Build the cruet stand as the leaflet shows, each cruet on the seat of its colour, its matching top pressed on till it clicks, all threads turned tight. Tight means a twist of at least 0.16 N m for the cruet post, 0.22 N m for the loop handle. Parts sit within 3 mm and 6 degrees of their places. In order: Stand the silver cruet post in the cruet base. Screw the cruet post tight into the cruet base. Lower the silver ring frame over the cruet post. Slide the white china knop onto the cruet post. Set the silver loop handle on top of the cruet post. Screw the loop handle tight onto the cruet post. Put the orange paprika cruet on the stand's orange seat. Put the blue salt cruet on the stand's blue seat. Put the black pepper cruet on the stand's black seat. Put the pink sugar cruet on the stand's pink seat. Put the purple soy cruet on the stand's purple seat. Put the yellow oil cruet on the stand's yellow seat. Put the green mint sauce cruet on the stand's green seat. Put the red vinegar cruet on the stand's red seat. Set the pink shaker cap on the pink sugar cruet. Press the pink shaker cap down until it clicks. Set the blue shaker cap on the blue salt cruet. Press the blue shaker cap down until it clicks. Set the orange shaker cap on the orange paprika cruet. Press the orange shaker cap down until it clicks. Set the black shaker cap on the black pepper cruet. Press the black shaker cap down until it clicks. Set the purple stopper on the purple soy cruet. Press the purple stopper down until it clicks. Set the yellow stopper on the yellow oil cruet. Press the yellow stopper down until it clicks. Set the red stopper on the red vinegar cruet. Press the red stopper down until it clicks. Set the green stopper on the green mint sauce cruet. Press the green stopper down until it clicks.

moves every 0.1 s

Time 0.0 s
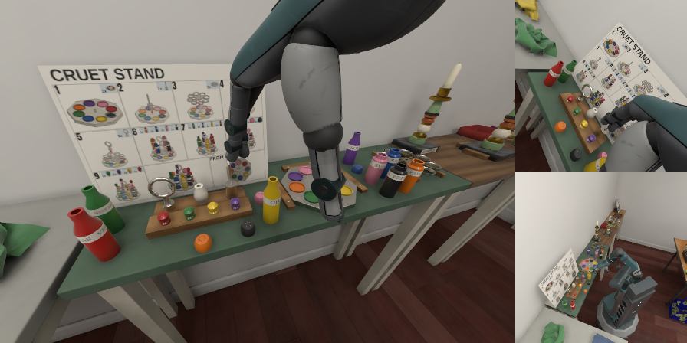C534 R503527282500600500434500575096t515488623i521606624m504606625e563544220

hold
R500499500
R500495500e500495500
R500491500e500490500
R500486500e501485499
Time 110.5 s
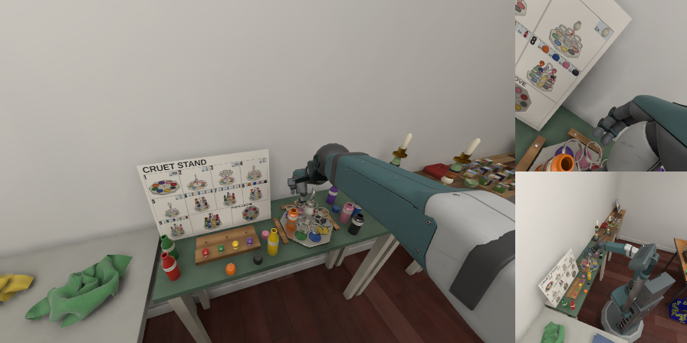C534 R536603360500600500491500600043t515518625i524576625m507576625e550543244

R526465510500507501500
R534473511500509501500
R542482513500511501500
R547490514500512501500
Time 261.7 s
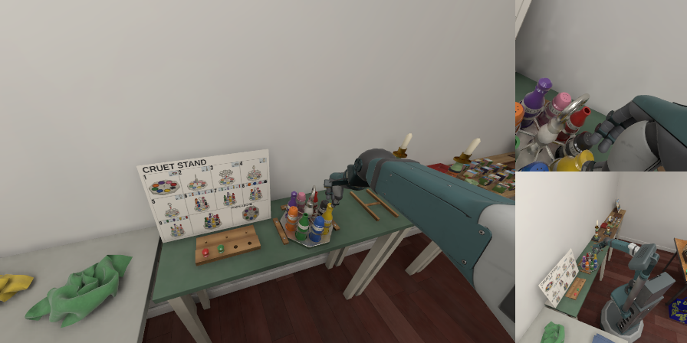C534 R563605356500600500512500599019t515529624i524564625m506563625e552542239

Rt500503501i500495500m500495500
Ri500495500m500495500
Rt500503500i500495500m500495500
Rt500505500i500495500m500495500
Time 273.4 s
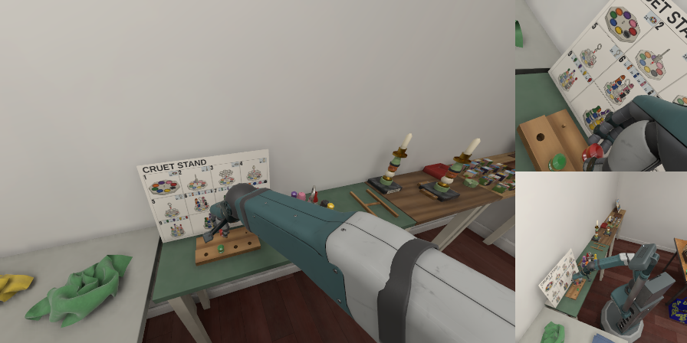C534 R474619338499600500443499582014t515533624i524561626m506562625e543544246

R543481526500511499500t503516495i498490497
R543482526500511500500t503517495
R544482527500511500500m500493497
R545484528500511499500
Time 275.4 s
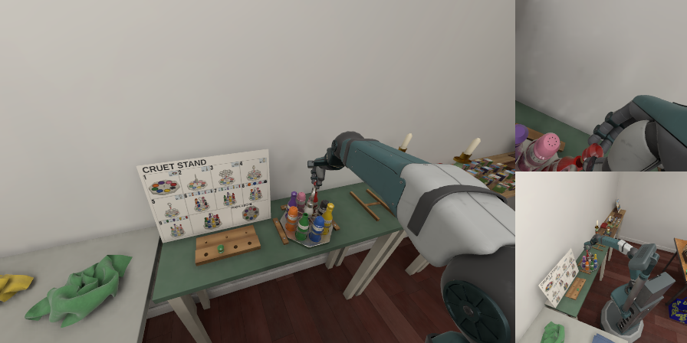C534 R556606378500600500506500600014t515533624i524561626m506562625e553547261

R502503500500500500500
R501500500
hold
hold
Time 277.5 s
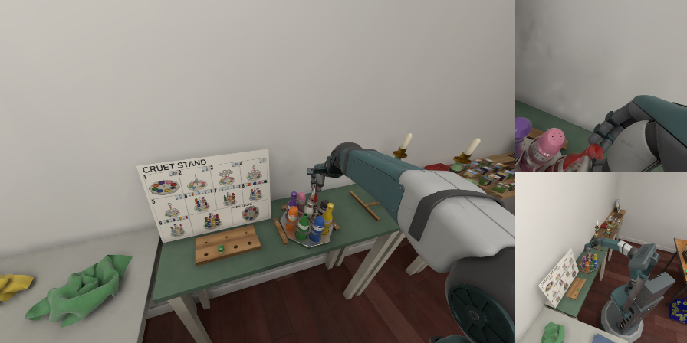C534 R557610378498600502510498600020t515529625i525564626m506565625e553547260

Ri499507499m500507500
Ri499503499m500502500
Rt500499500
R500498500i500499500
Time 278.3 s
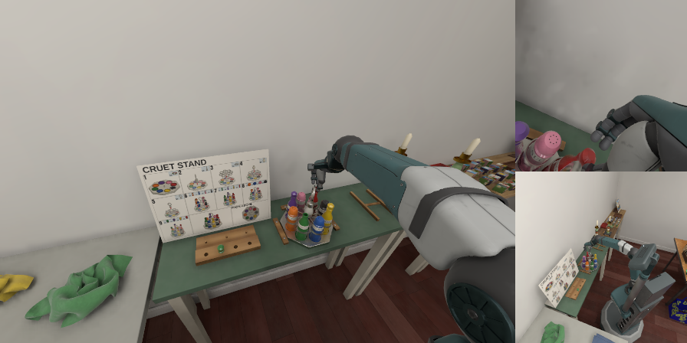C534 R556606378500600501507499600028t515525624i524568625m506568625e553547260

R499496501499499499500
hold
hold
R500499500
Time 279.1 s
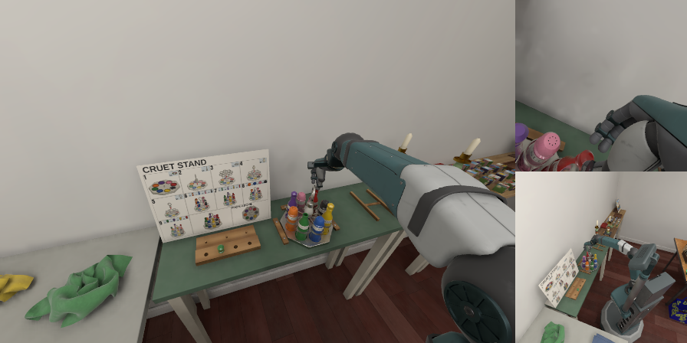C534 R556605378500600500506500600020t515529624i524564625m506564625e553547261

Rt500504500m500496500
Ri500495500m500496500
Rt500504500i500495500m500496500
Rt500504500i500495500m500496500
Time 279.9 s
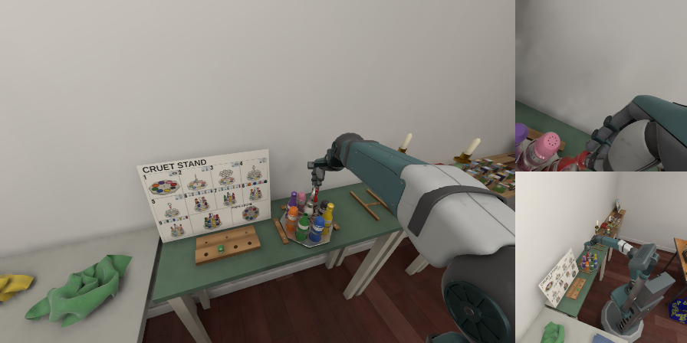C534 R556605378500600500506500600000t515538624i524552626m506554625e553547261

Rt500504500m500495500
Rt500504500m500497500
R500502500t500503499i499497499m500499499
R500504500t500507498i499496499m500497499
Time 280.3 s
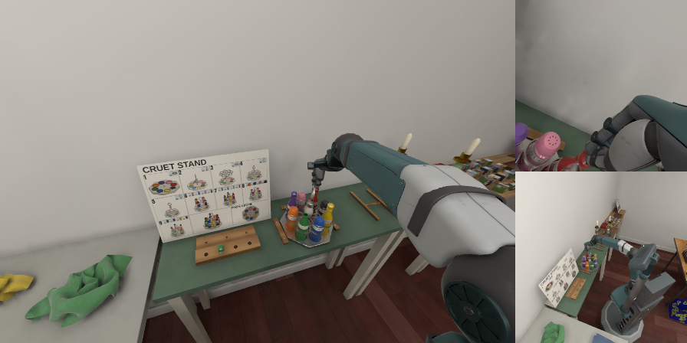C534 R556606378500600500506500600000t515541624i524551626m506551625e553547261

R500507500t500504499i499497499m500498499
R500509500
R500513500i499498499
R500518500t501507498i499498499m500498500
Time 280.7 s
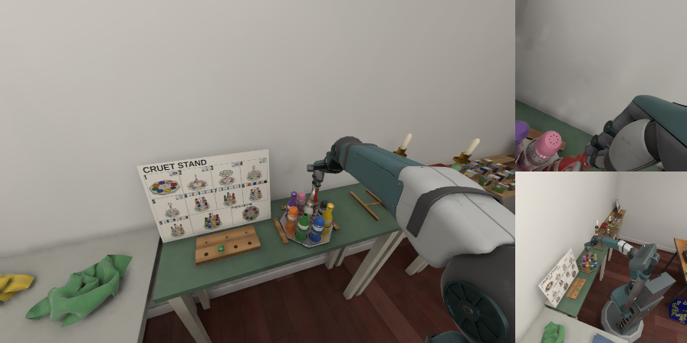C534 R556607379500600501506499600000t515541625i523548625m506549623e553547262

R500522500i500497499
R500526500i500497499
R500528500
hold
R500528500
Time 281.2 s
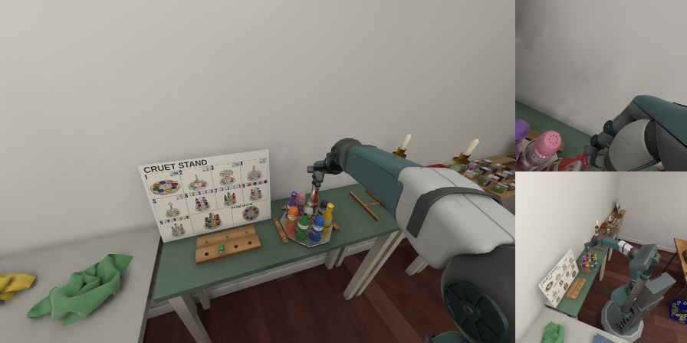C534 R557608380501600503506497600000t515541624i524548625m507550624e553547262

hold
hold
R499519500
R499510500
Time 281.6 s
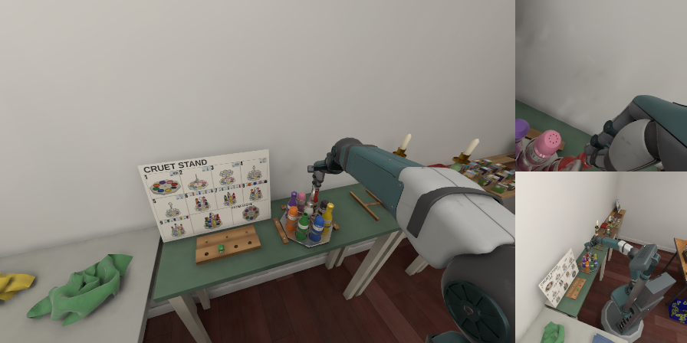C534 R557607379501600502506498600000t515541624i524548625m507550624e553547262

R499500501
R499493500
R498492500t500504499i499501500m499500500
Rm500499500
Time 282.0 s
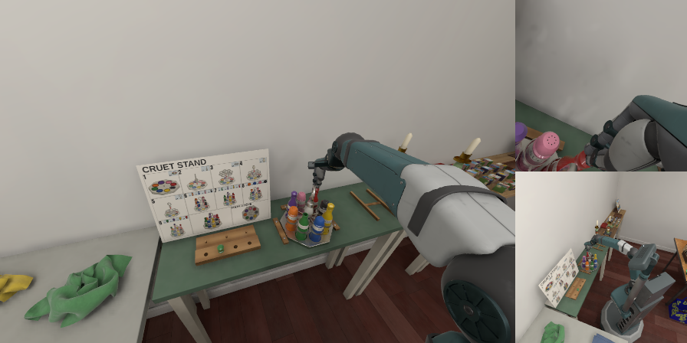C534 R557605378500600500506500600000t515541625i524548625m506550625e553547261

hold
R500500500t501506498m500498499
Rt501506498m500499499
hold
Rm500499499
Rt501504499m500499500
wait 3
Rt501504498i501502500
Rt501504498
Rt500504499
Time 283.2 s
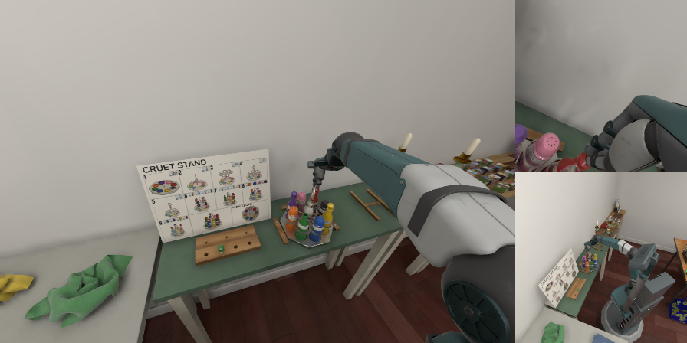C534 R556605378500600500506500600000t514540624i523548625m507550625e553547261

Rt500505499
hold
Rt501504499
Rt501503499
hold
Rt500503499
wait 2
R498490500500500500500i501504501
R496481500500499500500t500498500i502508502m500505500
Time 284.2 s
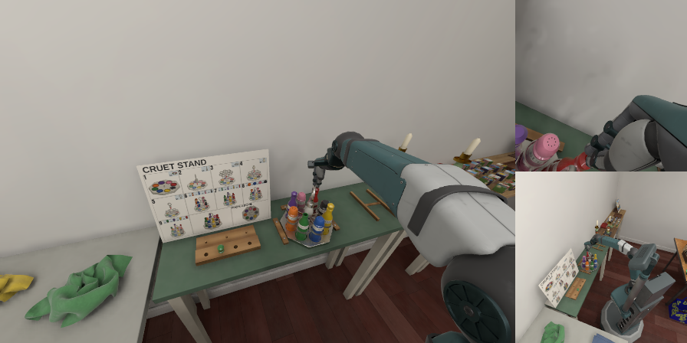C534 R556603378500600500506500600000t514540625i523548625m507550625e553547261

R490477500500498500500t500489500i502516502m501514500
R482478499500496500500t500484500i501516500m501518500
R473485494500495500500i501517500m500515500
R466493489500493500500i499511499m499508500
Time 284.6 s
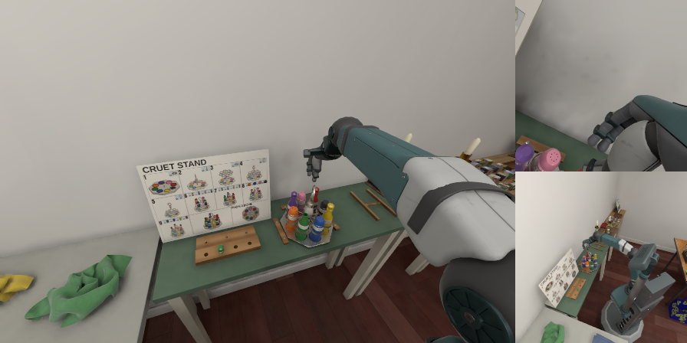C534 R549595377500600500501500600023t514527625i525564626m507566625e552546260

R459501482500492500500t501497500i499505500
R455508476500491500500i499501499
R454512472500490500500
R455514471500490500500
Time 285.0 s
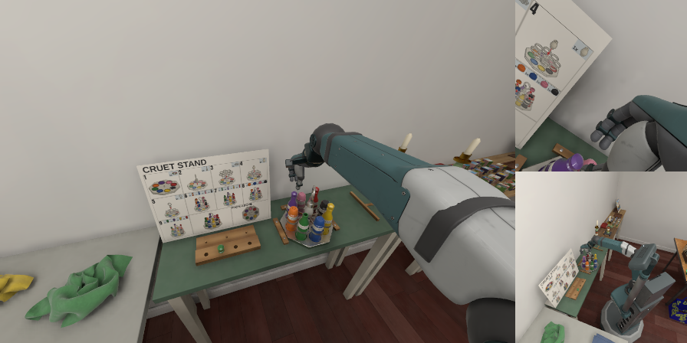C534 R531597368501600501487499599030t515524625i524569625m506569625e549544252

R455515471499490501500
R455515471499490501500
R455516471500490500500
R455517471500489500500
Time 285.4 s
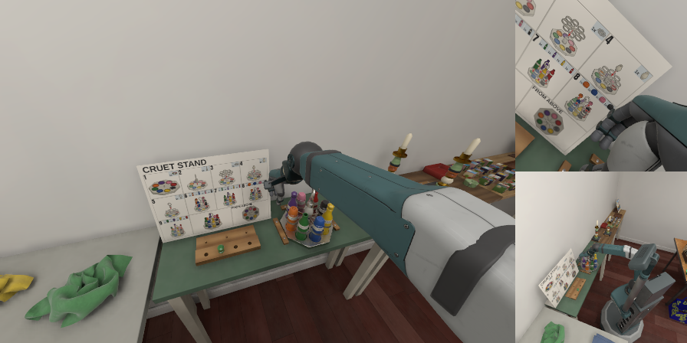C534 R513604356500600500473500596030t515524625i524569625m506569625e548543244

R454517472500489500500
R454518474499489500500
R453519475499489501500
R453520476500489501500
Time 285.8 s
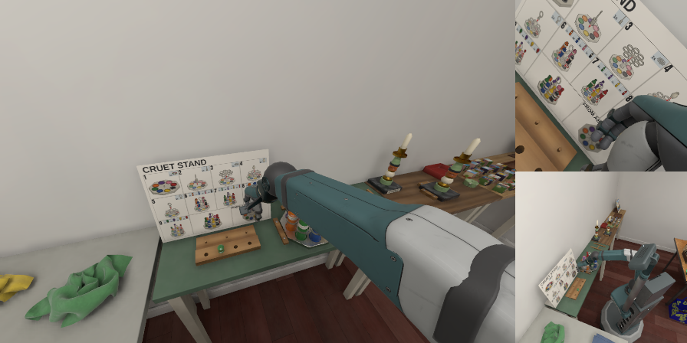C534 R495612345500600500457500590030t515524625i524569625m506569625e547543242

R454522476500489501500
R455524478500489500500
R457526481500490500500
R462526484500492501500
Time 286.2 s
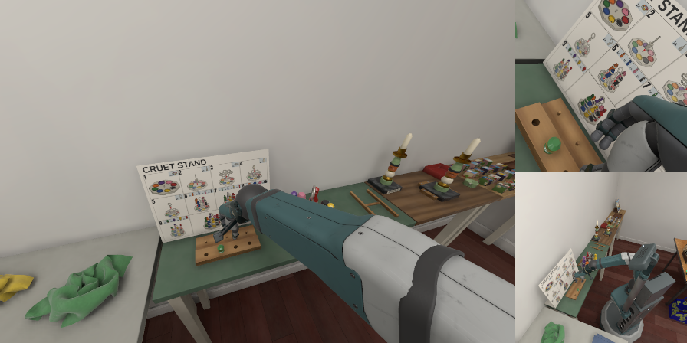C534 R478620337500600500444500583030t515524625i524569625m506569625e543543245

R474523489500495501500
R485519494500497500500
R493511497
R497504498
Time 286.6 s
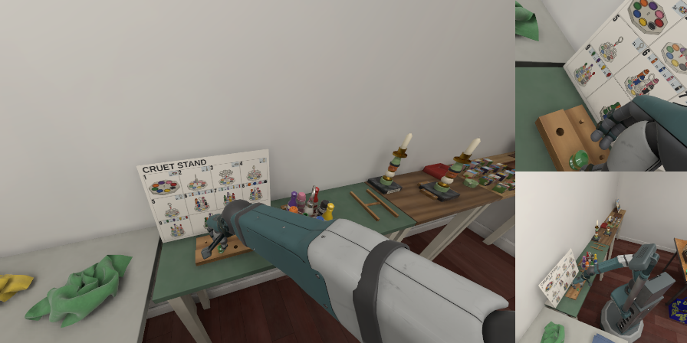C534 R469630334500600500438500579030t515524625i524569625m506569625e540544248

hold
hold
R500508500
R500516500
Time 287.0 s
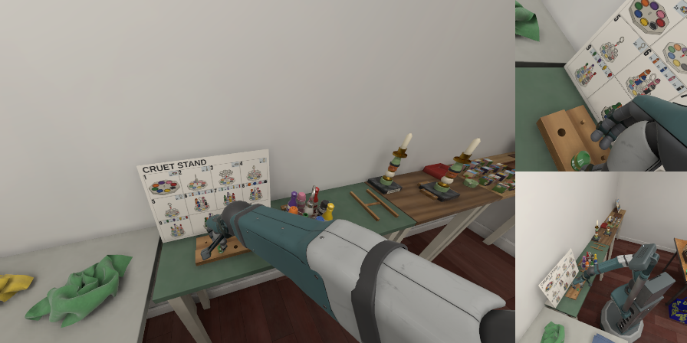C534 R469631333500600500439500579030t515524625i524569625m506569625e539544248

R500518501
R500516500
R501510500
hold
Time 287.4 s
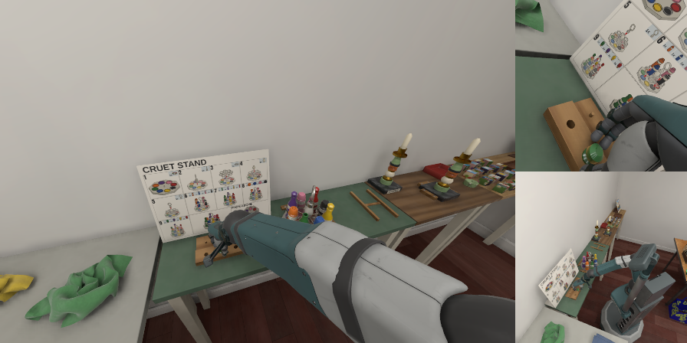C534 R469638333500600500439500579030t515524625i524569625m506569625e538545251

hold
hold
Rt500506500i500496500m500495500
hold
Rt500506500i500496500m500495500
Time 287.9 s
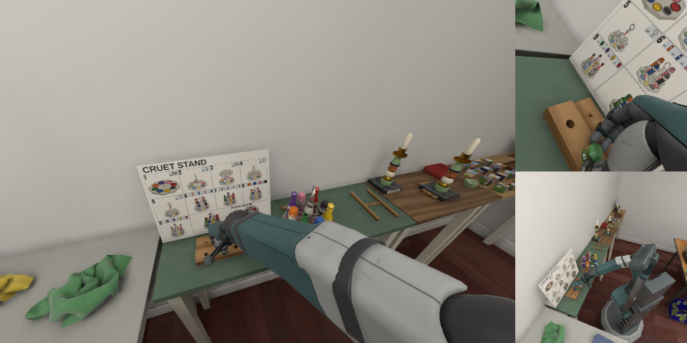C534 R469638334500600500439500579022t515529625i524566625m506565625e538545251

Rt500505500i500495500m500495500
Rt500505500m500495500
Rt500505500i500495500m500495500
Rt500504498i500499499m500499499
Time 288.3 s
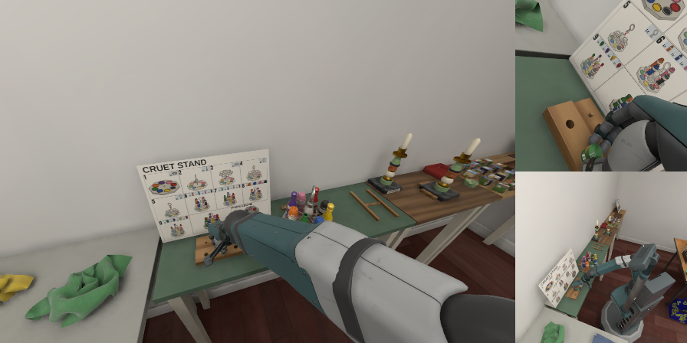C534 R469638334500600500439500579016t515531625i524562626m506562626e538545251

Rt501511497i499496499m500496498
Rt501517494i498494497m499493496
Rt501517494i498492497
R500495500t501517494i499491497m500491496
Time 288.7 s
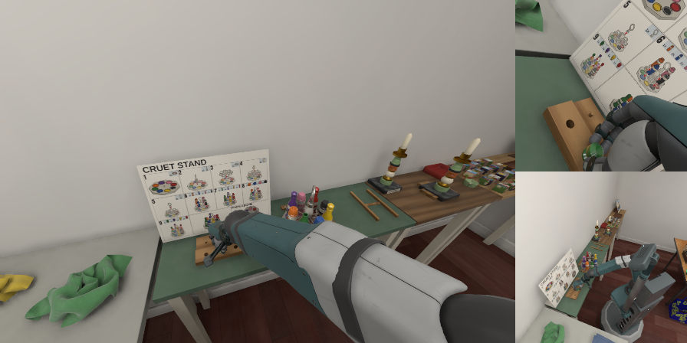C534 R469638334500600500439500579014t515533624i523563625m506562625e538545251

R500487500
R503478500500501500500t501516495
R509474502500502500500
R519472505500504500500
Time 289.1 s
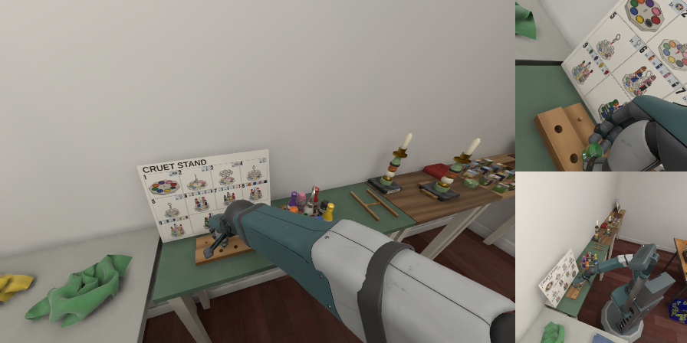C534 R471628334500600500440500580014t515533624i524562625m507562625e540544248

R531472509500507500500
R541473511500509500500
R546475512500510500500
R549477513500511500500
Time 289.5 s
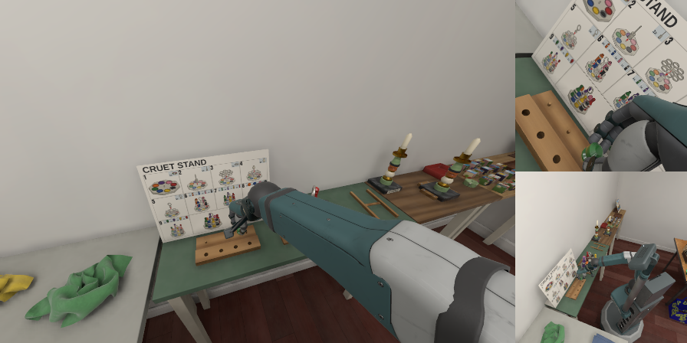C534 R488617338499600500452499588014t515533624i524562625m507562625e547543241

R551478514500512499500
R552479513500512499500
R551479513500512499500
R552478512500512499500
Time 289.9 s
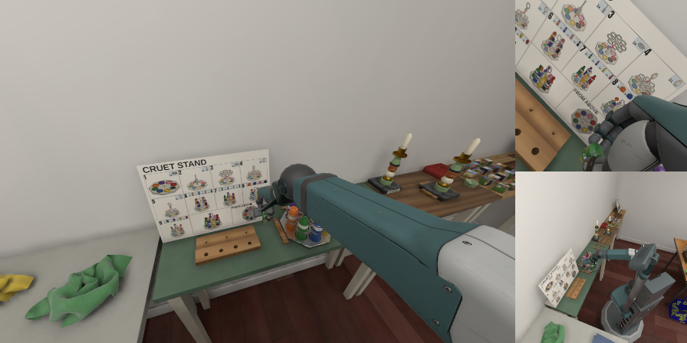C534 R509608343499600500468500595014t515533624i524562625m507562625e551542235

R553479512500512499500
R553482511500512499500
R553486511500513499500
R548494509500512500500
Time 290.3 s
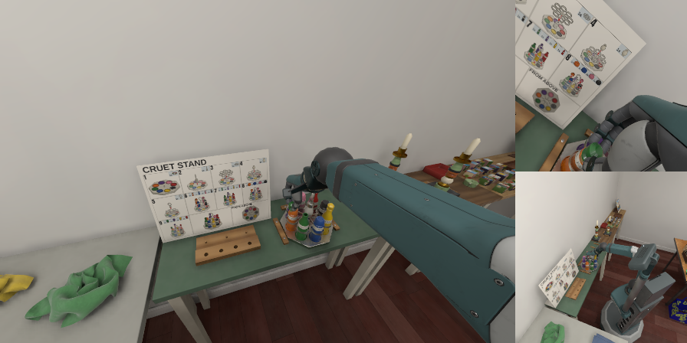C534 R530601347499600500485500599014t515533624i524562625m507562625e552542232

R541503507500509499500
R530511505500506499500
R518516503500504499500
R510514501
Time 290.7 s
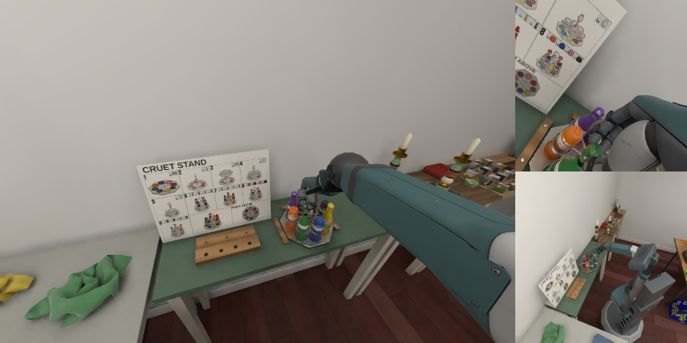C534 R539605349500600500493500600014t515533624i524562625m507562625e551542233

R504507501
hold
R501500500
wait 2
R500501500
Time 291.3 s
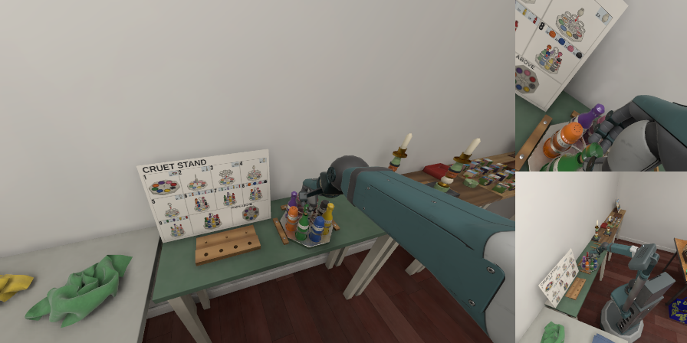C534 R541607349500600500494500600014t515533624i524562625m507562625e551542233

R500502501
R500503501
R500503500
R500503499
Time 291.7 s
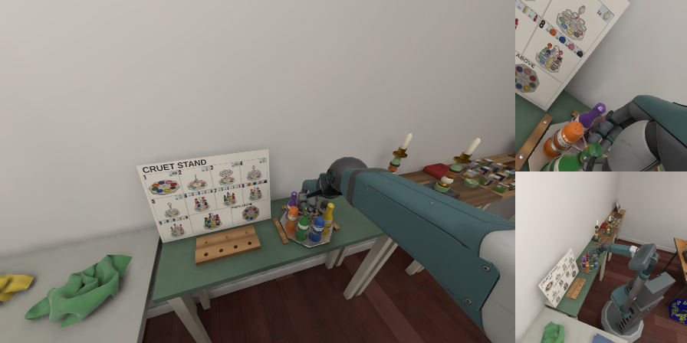C534 R541608349500600500494500600014t515533624i524562625m507562625e551542233

R500503500
R500506500
R500508500
hold
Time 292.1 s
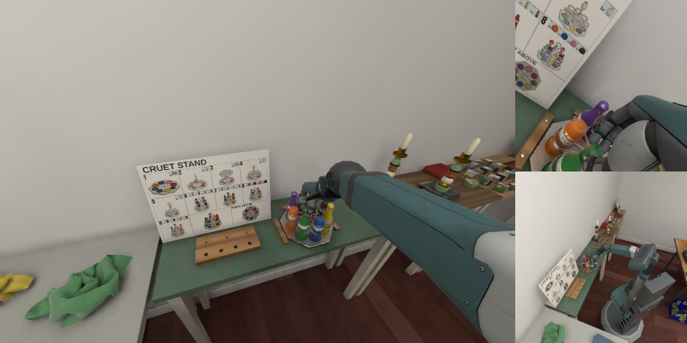C534 R541610349500600500494500600014t515533624i524562625m507562625e551542234

hold
R500500500
hold
Rt502513496i498494498m499494497
Rt501504499i499498499m500498499
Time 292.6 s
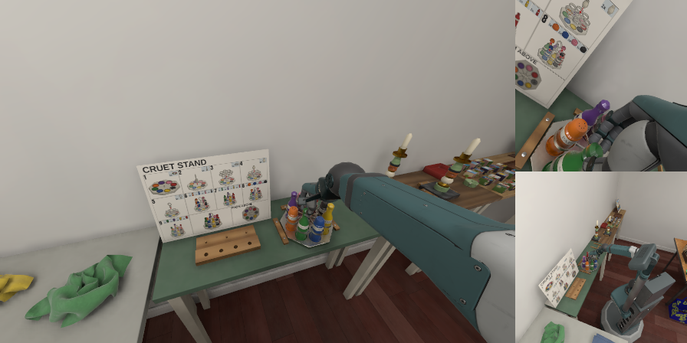C534 R541611349500600500494500600014t516533624i524562625m507562625e551542234

Rt500499500i500501500m500501500
Rt499497500i501503500m500503500
Rt499495500i501505500m500505500
Rt499494500i500506500m500505500
